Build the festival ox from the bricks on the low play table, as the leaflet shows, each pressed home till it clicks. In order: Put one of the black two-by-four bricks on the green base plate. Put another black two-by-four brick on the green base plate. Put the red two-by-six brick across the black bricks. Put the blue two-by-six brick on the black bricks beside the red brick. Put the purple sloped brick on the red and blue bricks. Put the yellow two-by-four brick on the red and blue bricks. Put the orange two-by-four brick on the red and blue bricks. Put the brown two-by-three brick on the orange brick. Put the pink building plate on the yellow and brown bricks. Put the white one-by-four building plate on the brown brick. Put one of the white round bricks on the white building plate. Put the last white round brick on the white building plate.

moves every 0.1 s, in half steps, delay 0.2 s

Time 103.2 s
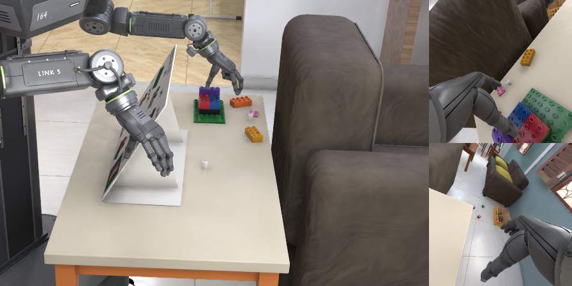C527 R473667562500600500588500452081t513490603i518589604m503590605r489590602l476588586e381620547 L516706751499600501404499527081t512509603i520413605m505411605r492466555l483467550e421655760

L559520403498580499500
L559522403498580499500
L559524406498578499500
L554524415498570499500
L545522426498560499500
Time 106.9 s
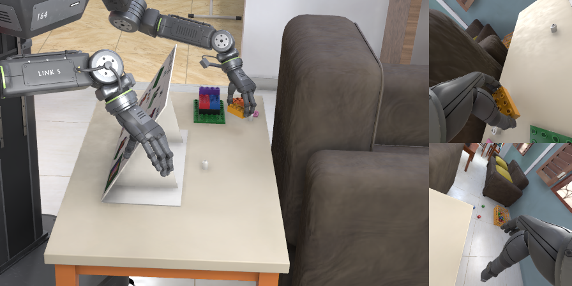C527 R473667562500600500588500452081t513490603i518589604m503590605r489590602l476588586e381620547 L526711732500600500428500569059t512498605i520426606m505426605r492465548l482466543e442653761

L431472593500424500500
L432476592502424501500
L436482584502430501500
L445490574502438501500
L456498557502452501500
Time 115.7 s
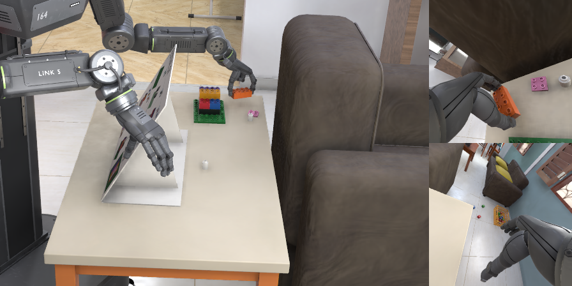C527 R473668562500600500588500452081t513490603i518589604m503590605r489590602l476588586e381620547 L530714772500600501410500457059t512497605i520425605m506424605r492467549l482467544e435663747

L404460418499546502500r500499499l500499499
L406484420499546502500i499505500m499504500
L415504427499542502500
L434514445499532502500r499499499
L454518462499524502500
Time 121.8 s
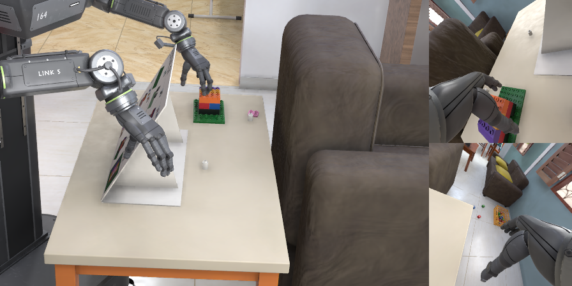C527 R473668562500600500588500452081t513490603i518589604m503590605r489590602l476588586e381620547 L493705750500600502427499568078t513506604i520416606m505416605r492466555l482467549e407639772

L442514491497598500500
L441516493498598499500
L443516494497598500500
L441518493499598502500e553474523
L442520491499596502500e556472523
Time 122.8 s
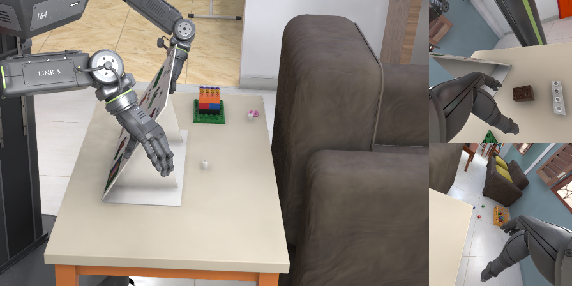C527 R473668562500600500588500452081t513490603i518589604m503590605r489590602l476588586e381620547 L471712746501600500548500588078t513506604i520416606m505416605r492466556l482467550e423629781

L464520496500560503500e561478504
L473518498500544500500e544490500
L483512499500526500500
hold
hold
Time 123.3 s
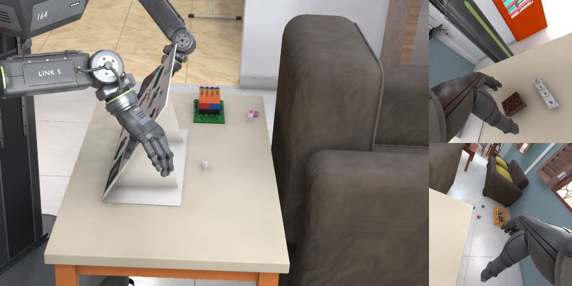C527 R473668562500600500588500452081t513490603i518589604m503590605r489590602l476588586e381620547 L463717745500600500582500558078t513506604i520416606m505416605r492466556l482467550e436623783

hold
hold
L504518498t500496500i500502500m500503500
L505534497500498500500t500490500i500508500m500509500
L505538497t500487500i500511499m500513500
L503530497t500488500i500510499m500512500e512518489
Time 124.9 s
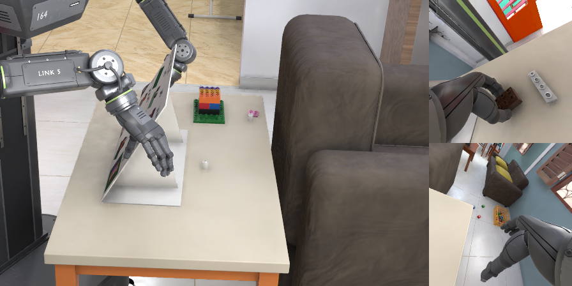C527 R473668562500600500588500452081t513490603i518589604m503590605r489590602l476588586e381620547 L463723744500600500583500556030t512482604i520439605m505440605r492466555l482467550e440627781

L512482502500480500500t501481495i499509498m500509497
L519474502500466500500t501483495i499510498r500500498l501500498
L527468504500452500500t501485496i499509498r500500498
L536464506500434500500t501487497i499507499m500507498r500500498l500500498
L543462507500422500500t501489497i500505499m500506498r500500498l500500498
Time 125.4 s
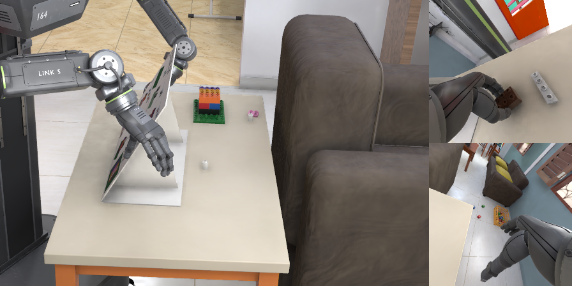C527 R473668562500600500588500452081t513490603i518589604m503590605r489590602l476588586e381620547 L465721745500600500578500563027t513479604i520440605m505440605r492466552l482467547e439626782

L549462509500414500500t501490498m500505499r500500498e441500506
L552462509500410500500t501491498r500500498l500500498e420524494
L552464509501408498500i499504499r500499498l500499498e406546479
L551464511501406498500t501491498e405556468
L551466511501406498500e411558460
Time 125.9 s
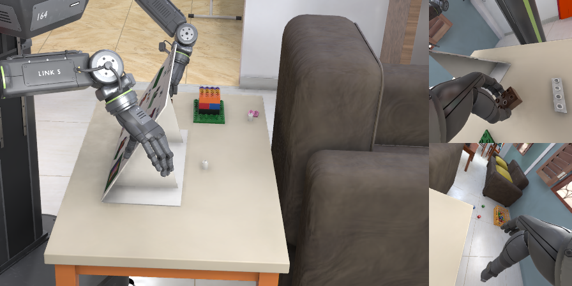C527 R473668562500600500588500452081t513490603i518589604m503590605r489590602l476588586e381620547 L473714746500600500537500593028t513480604i520440605m506440605r492466549l482467544e430625783

L551468511500406500500r500499499l500499500e427548463
L552470509498406499500i500505499e442532470
L552472509498406499500t500490498e449532468
L552472509500406497500e454538462
L553474508501406498500e459540461
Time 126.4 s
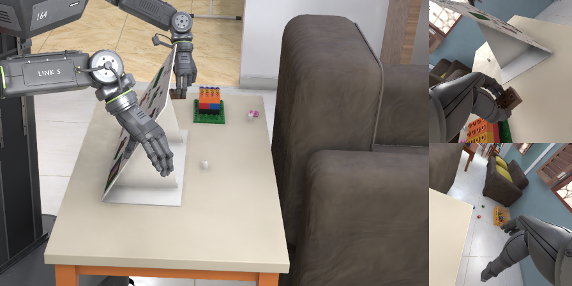C527 R473668562500600500588500452081t513490603i518589604m503590605r489590602l476588586e381620547 L484707748499600500473500596028t513480604i520440605m506440605r492464547l482465543e413635777

L553476508501404498500e469540462
L553478508500404497500e477544458
L553482508500406497500e486556447
L553484508500408497500e496568432
L549492507501416498500e506568433
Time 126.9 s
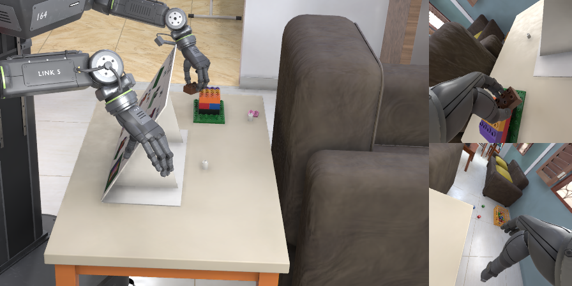C527 R473668562500600500588500452081t513490603i518589604m503590605r489590602l476588586e381620547 L495703750499600500420499560028t513480604i520440605m506440605r492464547l482465543e406642770

L543500507501424498500e515562435
L532510505501442498500
L522518502500460500500
L512516502500478500500
hold
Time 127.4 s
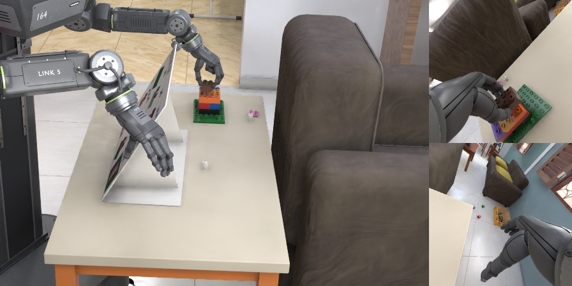C527 R473668562500600500588500452081t513490603i518589604m503590605r489590602l476588586e381620547 L504702751500600500400500509028t513480604i520440605m506440605r492464547l482465543e407654758

Lt501491498
hold
hold
L500508500
L500514500
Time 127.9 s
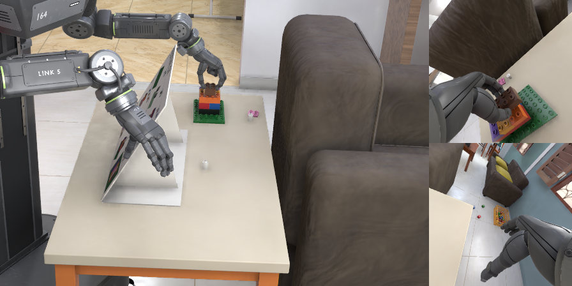C527 R473668562500600500588500452081t513490603i518589604m503590605r489590602l476588586e381620547 L506704751500600500400500499028t513480604i520440605m506440605r492464547l482465543e408657754

L500516500
L500514500
hold
hold
hold
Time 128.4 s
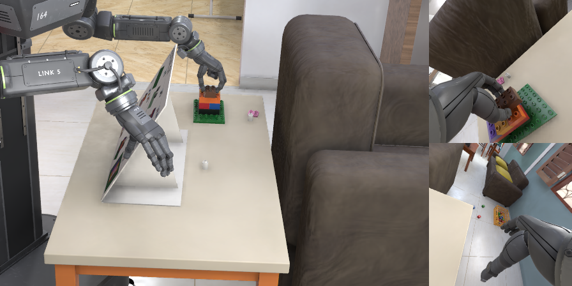C527 R473668562500600500588500452081t513490603i518589604m503590605r489590602l476588586e381620547 L506706751500600500400500499028t513480604i520440605m506440605r492464547l482465543e408657753

L497500500t502487497i499506499m499507497
L496500502t503477493i498511498m499511496r500500501
Lt504469488i498515496m499515494
Lt503469488r499500500
L499504502i499516495m500515494
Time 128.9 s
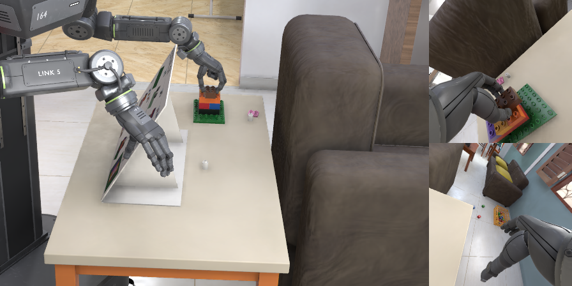C527 R473668562500600500588500452081t513490603i518589604m503590605r489590602l476588586e381620547 L506706751500600500400500499027t513480604i520441605m505441605r492464547l482465543e408658753

L499508502r500499499
L499512502
L499516502
L499520502
L499524502
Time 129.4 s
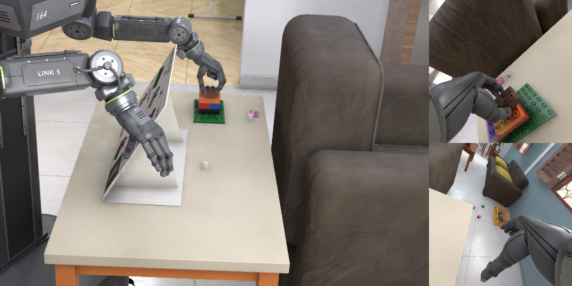C527 R473668562500600500588500452081t513490603i518589604m503590605r489590602l476588586e381620547 L506706751500600500400500499026t514479604i520441605m505441604r492464547l482465543e408657753

hold
hold
hold
L499508502t502475492i498511497m500511497
L497496500t500491498i499504499m500504499
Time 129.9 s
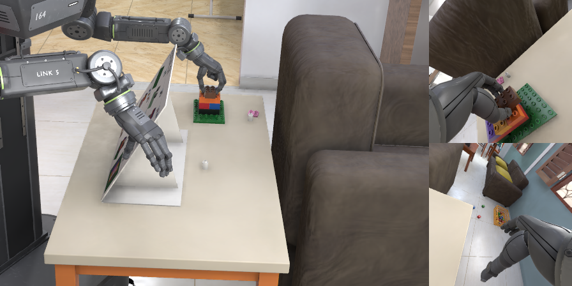C527 R473668562500600500588500452081t513490603i518589604m503590605r489590602l476588586e381620547 L506707751501600500400501499026t514480604i520442605m505442604r492464547l482465543e408658753

L497490500t500499500i500501500m500501500
L499488502t500499500i501501500m500501500
Lt500499500i500501500
Lt499494499i499500500m500500501r500503508l501502507
Lt500489498i499502500m500502500r500502507l501502505
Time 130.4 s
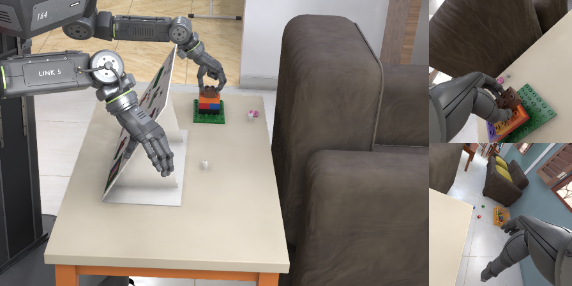C527 R474668562500600500588500452081t513490603i518589604m503590605r489590602l476588586e381620547 L506706751500600500400500499029t513482605i521440605m505441604r492464547l482465543e408657753

Lt501484497i499505500m500505499r500501502l500501502
Li499507499m499507498l500500498
Lt501488497
Lt501487497r500500498l501499498
L497502500500502500500t502477492i499512496m500512495r500500498
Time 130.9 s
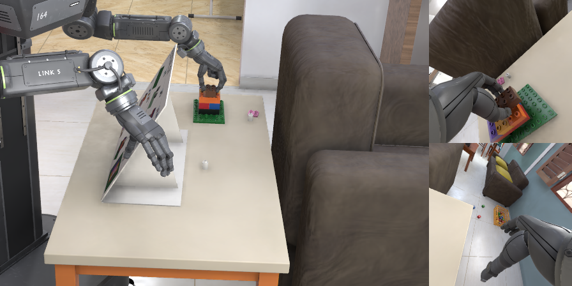C527 R473668562500600500588500452081t513490603i518589604m503590605r489590602l476588586e381620547 L506705751500600500400500499027t513479605i520439606m505440605r492466551l482467547e408657754

L494504501500504500500t503469487i499516495m500516493l500500498
Li499516495r500499498l500500498
L497504500t503468487
L499504502l500499499
L499504502r499499499
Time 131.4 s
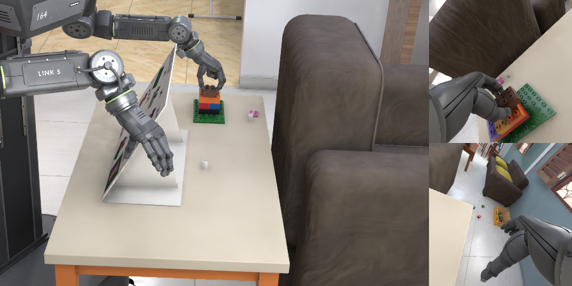C527 R473668562500600500588500452081t513490603i518589604m503590605r489590602l476588586e381620547 L505706751500600500400500501026t513479604i520440605m505441605r492465549l482466544e408657754

hold
hold
L497504500
L497508500
L497512500
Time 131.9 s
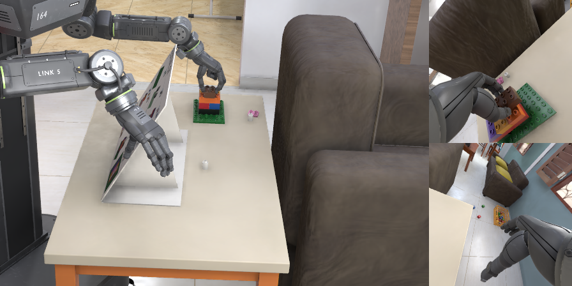C527 R473668562500600500588500452081t513490603i518589604m503590605r489590602l476588586e381620547 L505706752500600500400500501026t513479605i520441605m506441604r491464547l482465543e408657754

L499516502
L499520502
L499522502
L497522500
Lt504467486m499514496
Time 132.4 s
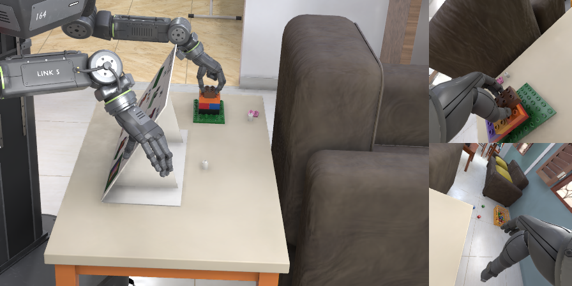C527 R473668562500600500588500452081t513490603i518589604m503590605r489590602l476588586e381620547 L505707751501600500400501501025t513479605i520441605m506441604r491464547l482465543e408657754

hold
L499522502
hold
hold
L499522502
L499524502
L499526502
L499528502
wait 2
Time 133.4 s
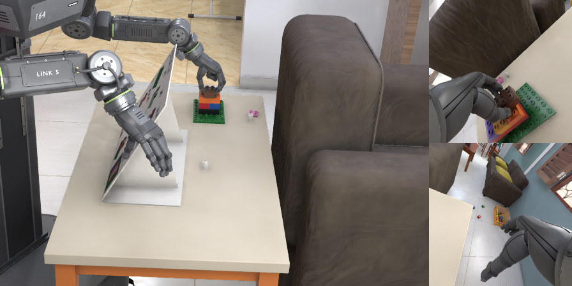C527 R473668562500600500588500452081t513490603i518589604m503590605r489590602l476588586e382620547 L505707751501600500400501501025t513479604i520441604m505441604r491464547l482465543e408657754

hold
L499512502t501483495i499508498m500507498
L499502502t500500501i500501500m500501500
L499498502t500501500i500499500m500499500
L499494502t500501500i500499500m500499500
L497484500t500501499i500498500m500498500
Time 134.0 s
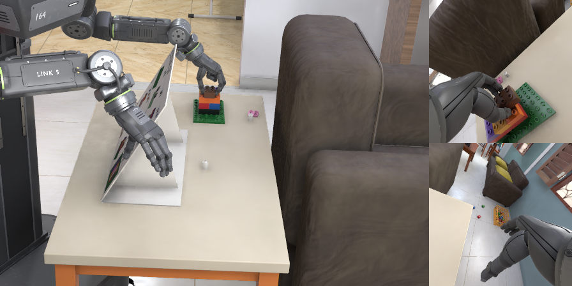C527 R473668562500600500588500452081t513490603i518589604m503590605r489590602l476588586e382620547 L505708751500600500400500501027t512480605i520440605m505440604r491464547l482465543e408657754

L498472499501498498500t500502499i500497500m500498500
L498466499501496498500t500508500i500493501m500493501r500500501l500500501
L500466500t500506500m500494501r501503503l500502505
L500476500i500498500m500497500r500502505l500501503
Lm500501500r500501503
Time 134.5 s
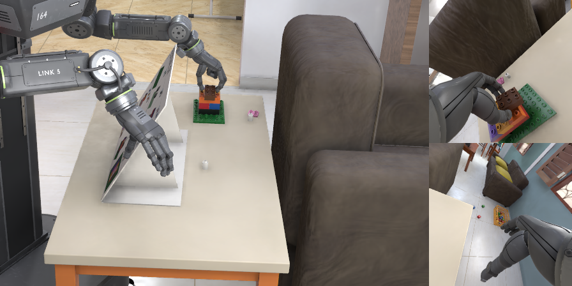C527 R473667562500600500588500452081t513490603i518589604m503590605r489590602l476588586e381620547 L505704751500600500400500500036t512485604i520436605m505436604r491464548l482465543e408657754

Lm500501500r500500502l500500501
Lr500500502
Ll500500501
Lr500500502l501500501
Lr500500502l501500501
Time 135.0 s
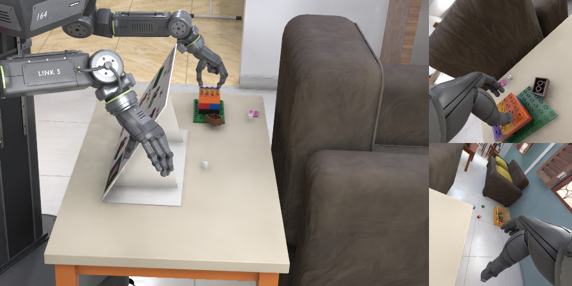C527 R473667562500600500588500452081t513490603i518589604m503590605r489590602l476588586e381620547 L505701751500600501400500499042t512488604i520434605m505434605r492467553l481467547e408657755

Ll500500501
Ll500500501
Lt500503500i500497500m500497500l500500501
L501498496496508502500t500508500i500491500m500491500
L505498488490518502500
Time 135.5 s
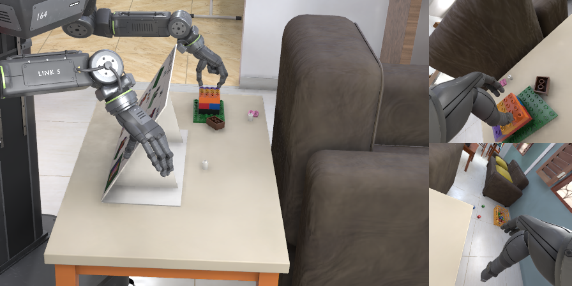C527 R473668562500600500588500452081t513490603i518589604m503590605r489590602l476588586e381620547 L505701751500600501400500499042t512488604i520434605m505434605r492467555l482467549e408657755

L509504476483534504500
L515512466478548505500
L520522457472560508500
L524530452469570513500e590472548
L528536448468576517500e613482533
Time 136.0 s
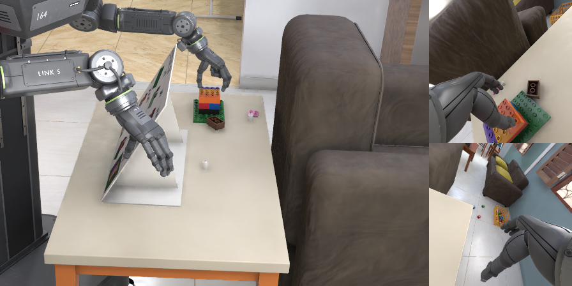C527 R473668562500600500588500452081t513490603i518589604m503590605r489590602l476588586e381620547 L507703747497600492402498519059t512496604i520425605m505425605r492467555l482467549e411653760

L529536446468576520500e628494512
L528534450472572521500e630500493
L526530456478562521500
L518526466483548517500
L513520475488534511500e576496483
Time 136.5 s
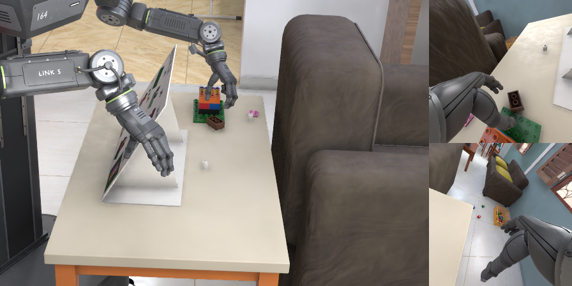C527 R474668562500600500588500452081t513490603i518589604m503590605r489590602l476588586e381620547 L512710736476595479423495564059t512496604i520425605m505425605r492467555l482467549e432650766

L507512485494520508500
L502506494497510503500
hold
hold
hold
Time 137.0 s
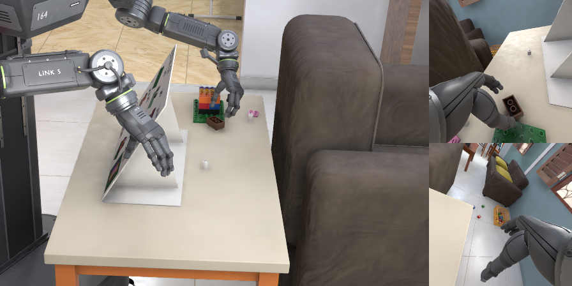C527 R473668562500600500588500452081t513490603i518589604m503590605r489590602l476588586e381620547 L514714732465591479438494578059t512496604i520425605m505425605r492467555l482467549e446650763

L495514496500502500500e506500499
L492530494e510498498
L491542492e511504493
L489546494
L491538495
L493524496
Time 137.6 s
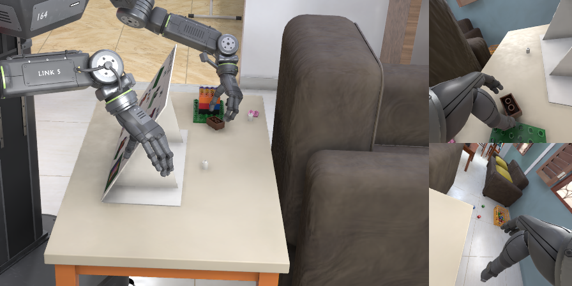C527 R473668562500600500588500452081t513490603i518589604m503590605r489590602l476588586e381620547 L513717731464591479438494579059t512496604i520425605m505425605r492467555l482467549e448650762

L494512498
hold
hold
hold
Lt500495500i500504500m500503500l501501501
